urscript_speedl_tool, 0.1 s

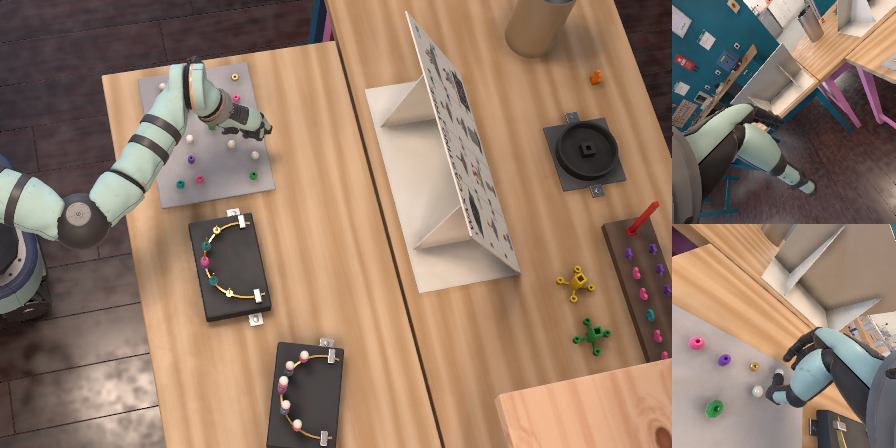R 8 1831 917, -1 100 0, 100 1 -8, 12, tips 14 22 90, 14 57 91, 5 37 62. L -310 1560 1347, 0 100 0, -94 0 -35, 81, tips 13 10 103, 18 -89 104, 3 -90 105. Base. Camera 1874, 9 92 38, 100 -9 0

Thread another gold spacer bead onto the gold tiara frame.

speedl(in_tool([0.051, 0.006, 0.041, 0.00, 0.00, 0.00]), a=5) # right
rq_move(217) # right
set_thumb([0.000, 0.000, 0.000]) # right
set_index([0.000, 0.000, 0.000]) # right
set_middle([0.000, 0.000, 0.000]) # right
speedl(in_tool([0.000, 0.000, 0.000, 0.00, 0.00, 0.00]), a=5) # left
rq_move(0) # left
set_thumb([0.000, 0.000, 0.000]) # left
set_index([0.000, 0.000, 0.000]) # left
set_middle([0.000, 0.000, 0.000]) # left
set_base([0.000, 0.000, 0.00])
